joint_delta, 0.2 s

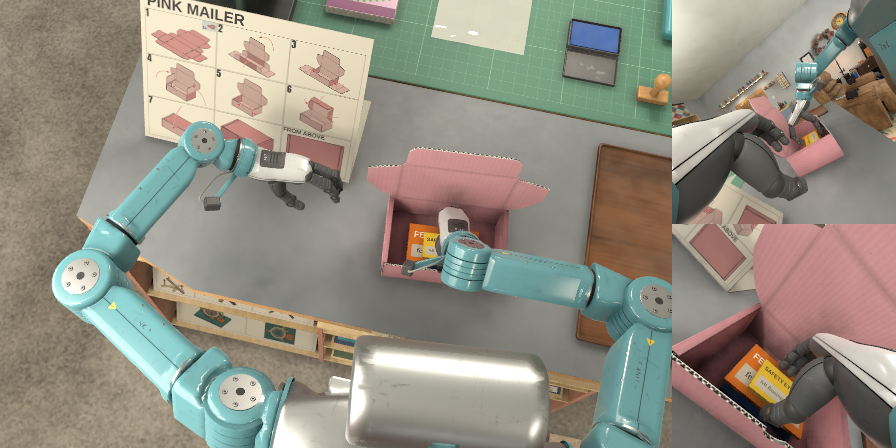R joints 84 18 -86 112 39 -92 85, 480 -3 41, 0 0 -100, 100 9 0, 57, tips 15 8 125, 21 81 125, 4 80 125. L joints 74 67 -67 93 145 -64 -67, 474 234 135, -7 -52 -85, -24 84 -50, 55, tips 15 -12 125, 21 -82 126, 4 -81 125. Torso joints 262. Base. Camera -19 97 1283, 37 8 -93, 22 -97 1

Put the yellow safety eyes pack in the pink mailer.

R509501512505514489495501t500500500i500501500m500500500 L500500500500500500500499t500500500i500500500m500500500 B500500500
